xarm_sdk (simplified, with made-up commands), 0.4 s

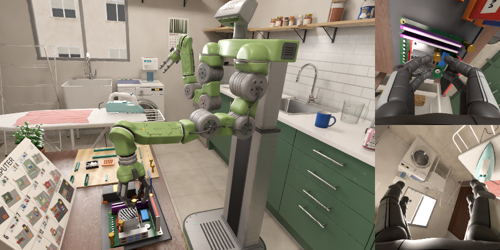R 223 -631 1237, 24 -75 -62, 74 56 -39, 126, tips 18 -74 147, 18 74 147, -18 74 147, -18 -74 147. L 543 300 844, -12 13 -98, -94 -35 6, 23, tips 18 20 147, 18 -19 146, -18 -19 146, -18 19 146. Base. Camera 578 986 1381, -28 -90 -34, -96 29 4
right.set_servo_cartesian([222.5, -631.2, 1237.3, -148.0, 43.2, 150.3])
right.set_gripper_position(850)
right.move_thumb(18.4, -73.9, 146.6)
right.move_index(18.4, 74.1, 147.0)
right.move_middle(-18.4, 73.8, 146.7)
right.move_ring(-18.4, -73.7, 146.7)
left.set_servo_cartesian([542.7, 300.2, 844.1, 176.3, 9.5, -70.2])
left.set_gripper_position(156)
left.move_thumb(18.1, 19.8, 146.8)
left.move_index(18.4, -19.4, 146.2)
left.move_middle(-18.4, -19.2, 146.5)
left.move_ring(-18.4, 18.9, 146.1)
base.move(0.0, 0.0, 0.0)

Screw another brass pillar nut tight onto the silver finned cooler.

right.set_servo_cartesian([222.5, -631.0, 1237.4, -147.9, 43.2, 150.3])
right.move_thumb(18.4, -73.8, 146.7)
right.move_middle(-18.4, 73.6, 146.7)
right.move_ring(-18.4, -73.6, 146.7)
left.set_servo_cartesian([533.8, 293.6, 840.9, 176.3, 9.6, -33.7])
left.set_gripper_position(155)
left.move_thumb(18.1, 19.6, 146.8)
left.move_index(18.4, -19.1, 146.2)
left.move_middle(-18.4, -19.0, 146.5)
left.move_ring(-18.4, 18.5, 146.0)
base.move(0.1, 0.1, 0.0)
